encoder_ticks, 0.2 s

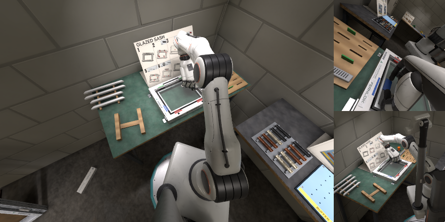R joints -27 52 62 -54 126 121, 600 208 29, 1 1 -100, -73 -68 -1, 19, tips 24 37 155, 24 92 156, 9 63 89, -14 60 80, -31 59 72. Torso joints 470. Base. Camera 4 179 698, 46 15 -87, 32 -95 0
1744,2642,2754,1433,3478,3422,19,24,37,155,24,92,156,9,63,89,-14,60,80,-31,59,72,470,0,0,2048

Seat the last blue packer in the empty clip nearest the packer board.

1744,2643,2755,1435,3476,3424,4,25,43,153,25,87,155,9,63,89,-15,62,79,-31,59,72,470,0,0,2048
